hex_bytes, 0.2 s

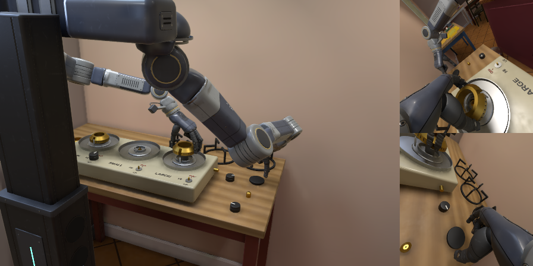R 247 577 1078, 1 100 0, -48 0 88, 48, tips 15 3 124, 15 90 125, 7 44 74, -10 41 66, -21 39 60. L -43 503 1099, 0 100 0, -93 0 36, 84, tips 15 3 124, 24 -96 125, 6 -96 125, -10 -43 56, -22 -42 51. Base. Camera 637, 1 37 93, 100 -3 0

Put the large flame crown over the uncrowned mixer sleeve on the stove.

8008008008008008008098008008008008008008008008008008008008008008007FB80083E7FD802814462800800800800800800800800800800800800800800800800800800
